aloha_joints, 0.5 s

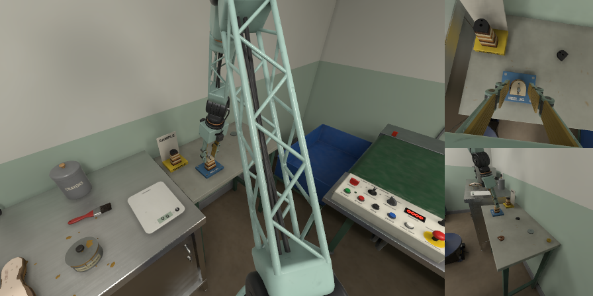R joints 30 40 115 28 15 -56, 712 -346 101, 24 0 -97, -1 -100 0, 56. Torso joints 155. Camera 45 152 779, 59 -53 -60, -67 -74 0
[0.523, 0.691, 2.009, 0.497, 0.253, -0.983, 0.32, 0.155]

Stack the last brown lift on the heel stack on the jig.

[0.581, 0.640, 1.921, 0.305, 0.422, -0.877, 0.32, 0.155]
